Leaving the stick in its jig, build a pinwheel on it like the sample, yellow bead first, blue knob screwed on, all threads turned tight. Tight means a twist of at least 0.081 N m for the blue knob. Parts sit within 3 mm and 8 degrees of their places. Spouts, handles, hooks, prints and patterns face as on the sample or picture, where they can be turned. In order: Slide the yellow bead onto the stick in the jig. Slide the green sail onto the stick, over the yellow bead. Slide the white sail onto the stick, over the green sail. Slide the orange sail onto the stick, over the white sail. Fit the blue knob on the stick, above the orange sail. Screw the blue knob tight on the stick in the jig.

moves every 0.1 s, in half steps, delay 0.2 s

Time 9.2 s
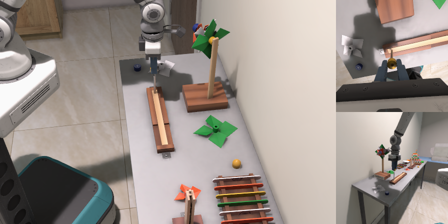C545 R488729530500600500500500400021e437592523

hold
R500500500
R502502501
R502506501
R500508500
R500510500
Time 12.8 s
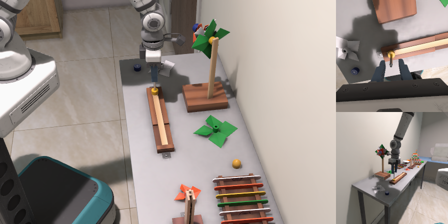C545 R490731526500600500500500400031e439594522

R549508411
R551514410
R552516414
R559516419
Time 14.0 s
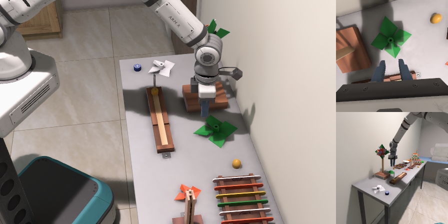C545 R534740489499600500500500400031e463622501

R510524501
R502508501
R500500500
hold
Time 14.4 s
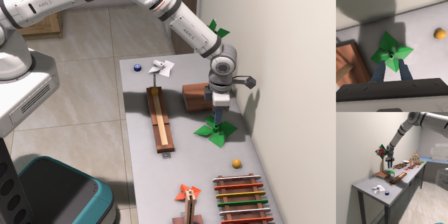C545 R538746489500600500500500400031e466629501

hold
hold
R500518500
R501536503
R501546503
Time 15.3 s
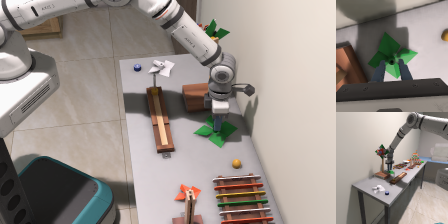C545 R538755490500600500500500400031e469635501

hold
hold
R500498500500500500484
hold
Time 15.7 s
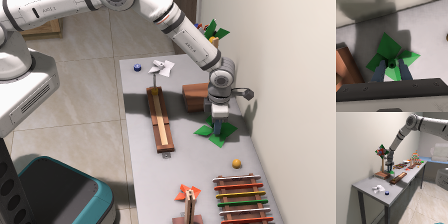C545 R538757490500600500500500400031e469636501

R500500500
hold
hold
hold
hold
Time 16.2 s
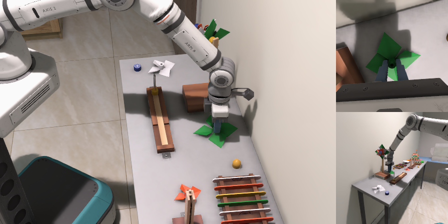C545 R538757490500600500500500400018e469636501

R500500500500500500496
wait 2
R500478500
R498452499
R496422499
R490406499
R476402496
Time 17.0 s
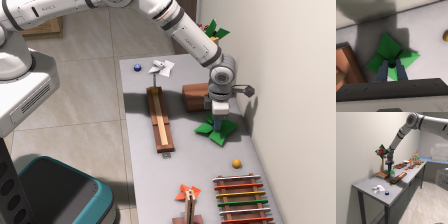C545 R538748490500600500500500400019e466630501

R458408493
R436428490
R417452489
R404476495
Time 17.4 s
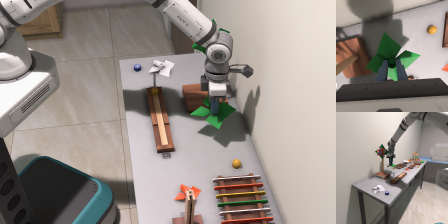C545 R529729488501600500500500400018e456613501

R400490507
R408496531
R418496556
R434496578
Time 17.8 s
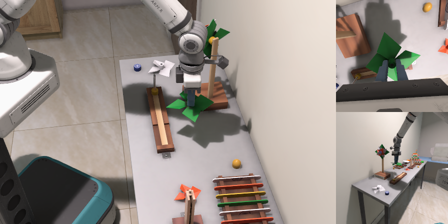C545 R511726489501600500500500400018e445599503

R445498589
R456498595
R461498597
R465500598
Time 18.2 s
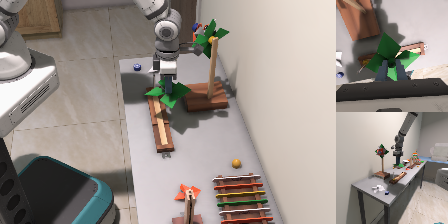C545 R497725506500600500500500400018e438593512

R467506592
R475512570
R484516545
R493512521
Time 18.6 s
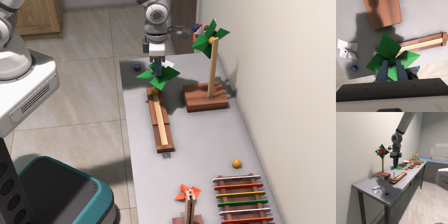C545 R490726526500600499500499400018e435591522

R497506508
hold
hold
hold
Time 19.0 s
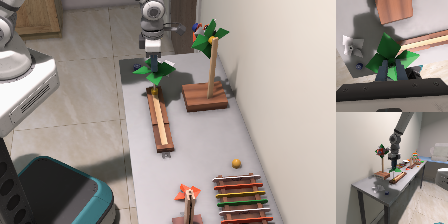C545 R488728530500600500500500400018e436591523

hold
R501504498
R501508498
R500510500
R500510500
R500510500
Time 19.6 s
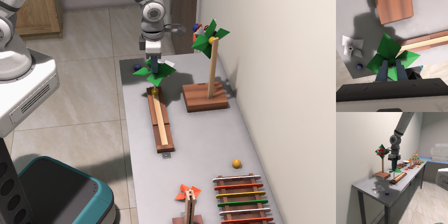C545 R488729530500600500500500400018e437592523

R500512500
R500510500
R500506500
hold
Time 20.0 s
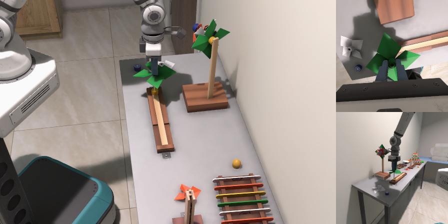C545 R488731530500600500500500400018e439594524

hold
hold
R500518500
R500536500
R500552500
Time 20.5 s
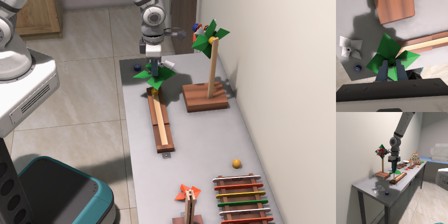C545 R488734530500600500500500400018e440594524

R500552500
R498548499
R500542500
R500530500
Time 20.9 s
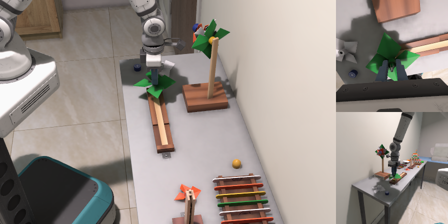C545 R488745530500600500500500400018e447601525

R500518500
R500508500
R500502500500500500510
R500502500500500500509
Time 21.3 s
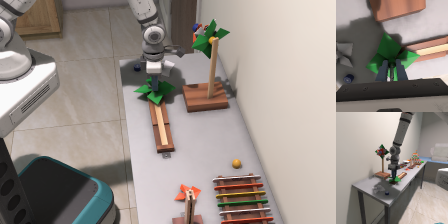C545 R488748530500600500500500400018e450604525

hold
hold
hold
hold
R498478499
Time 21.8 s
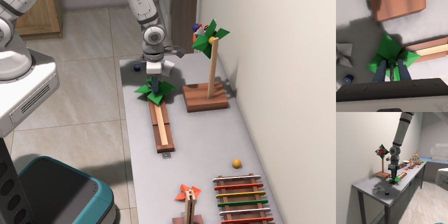C545 R488748530500600500500500400027e450604525

R498454499
R498428499
R500418506500498500500
R504434536499492502500
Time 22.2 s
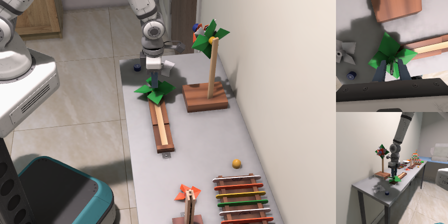C545 R488737530500600500501500400027e444598524

R510462567499486502503
R513494589500480500500
R513514596500478500500
R513524596500476500500
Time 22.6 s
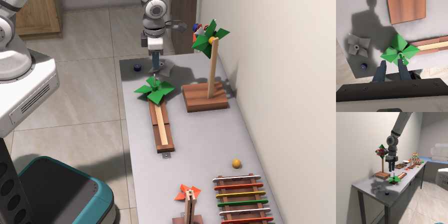C545 R490730542500600500510500401030e439594530

R513530594502476501500
R513538589502476501500
R510544578500478500500
R506544553500484500500
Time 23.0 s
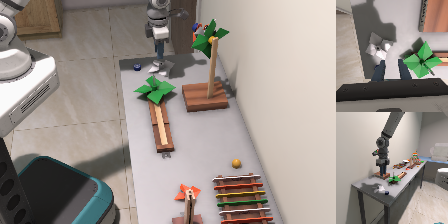C545 R493737562500600500528500404030e443602543

R503540529503490499500
R503524510503494499500
hold
hold
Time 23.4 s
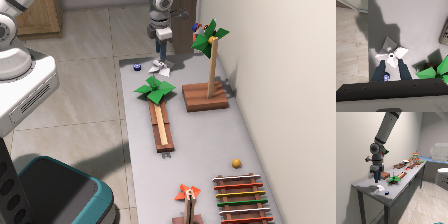C545 R494745570500600500536500407030e447609548

hold
hold
R500518500
R500536500
R500546500
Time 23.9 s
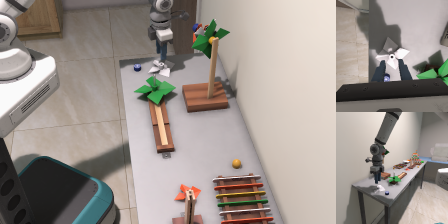C545 R494748570500600500536500407030e448609549

R500542500
R500532500
R500522500
R500512500
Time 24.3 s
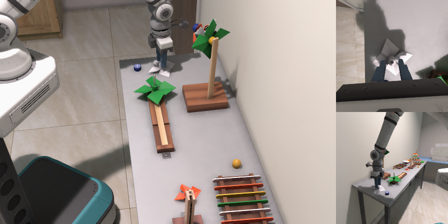C545 R494755570500600500536500407030e452615551

hold
hold
R500498500500500500485
hold
R500500500
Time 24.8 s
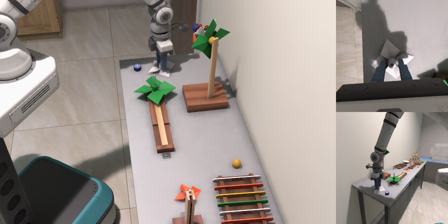C545 R494757570500600500536500407030e452617551

hold
hold
hold
R500500500500500500496
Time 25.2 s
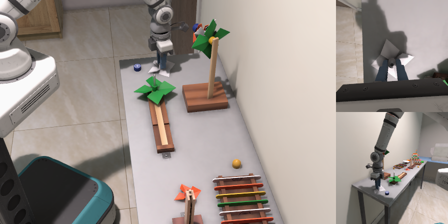C545 R494757570500600500536500407018e452617551

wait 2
R500480500
R501454498
R499426496500506500500
R498410489500512500500
R496406475500516500500
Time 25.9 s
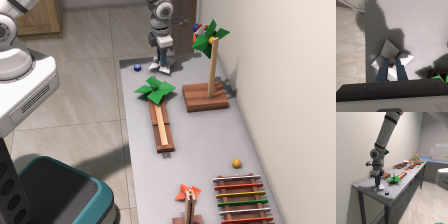C545 R494745570500600500533500406018e448610549

R493412459500518500500
R492426440499518502500
R490444422499518502500
R488466409500520500500
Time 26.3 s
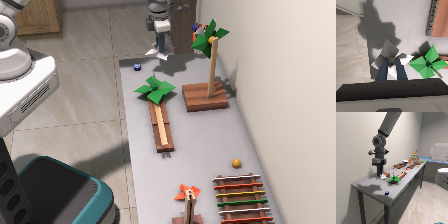C545 R493729561500600500523500403018e439597540

R488484402500520500500
R486496402498520499500
R489502407498518499500
R491510429498514499500
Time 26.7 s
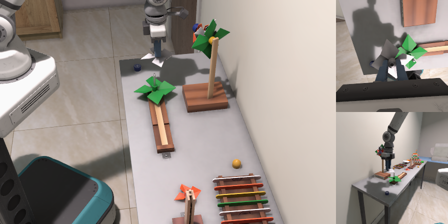C545 R490725539500600500506500400018e435591529

R493516453499508502500
R497514480499504502500
hold
R500500500
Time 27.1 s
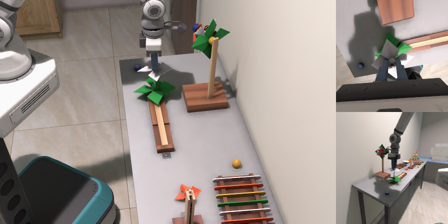C545 R488727530500600500500500400018e436591523

hold
hold
R498502499
R498504499
R498508499
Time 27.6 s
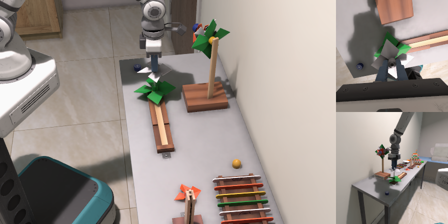C545 R488727530500600500500500400018e436591523

R500510500
R500510500
R500510500
R500510500
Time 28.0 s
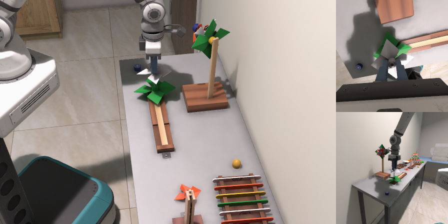C545 R488729530499600500500500400018e437592524

R500510500
R500506500
R500502500
hold
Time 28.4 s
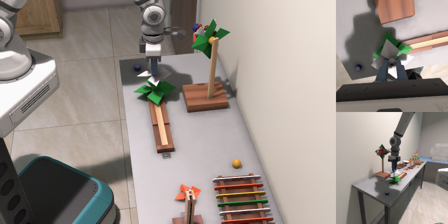C545 R488731530500600500500500400018e439594524

hold
R500518500
R500538500
R502546501
R500544500
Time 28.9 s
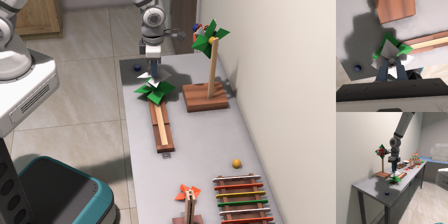C545 R488735530500600500500500400018e441596524

R500532500
R500518500
R500508500
R500502500500500500510
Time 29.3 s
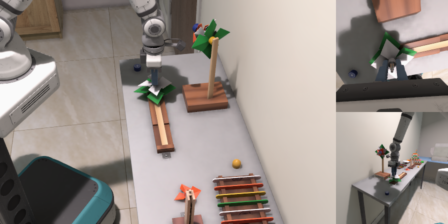C545 R488743530500600500500500400018e446600525

R500502500500500500509
hold
hold
hold
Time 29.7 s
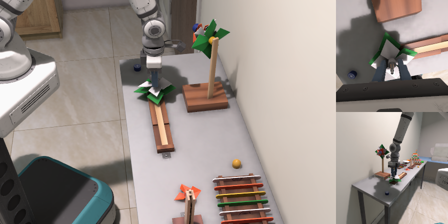C545 R488743530500600500500500400027e447601525

hold
R498476499
R499454497
R502438482
R509436463500498500500
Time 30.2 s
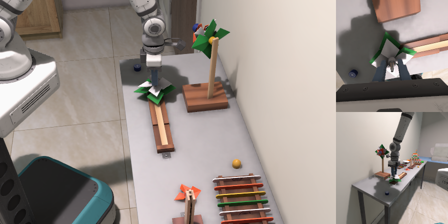C545 R488736530500600500501500400027e443597524

R515456433500496500500
R519482411500494500500
R523500400500494500500
R525506401498494499500
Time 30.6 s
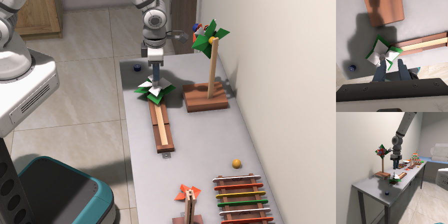C545 R492729514500600501504501400027e438593516

R523510400498494499500
R523510400498492499503
R523510400500492500500
R522510402500494500500
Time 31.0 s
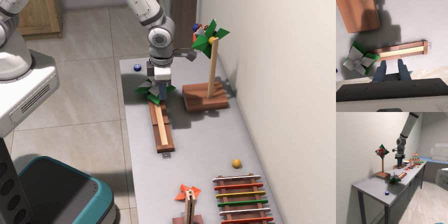C545 R497731493500600500509500400028e442596505

R522512402498494499500
R522512402498494499500
R522510402498494499500
R523510400498494499500
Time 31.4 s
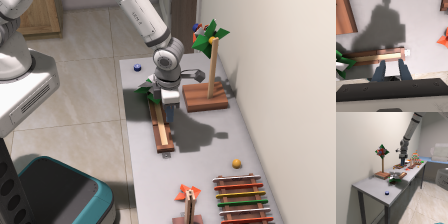C545 R501733472500600501514501401030e445602493

R523510400498494499500
R522512402500494500500
R522514402500494500500
R522518404498494499500
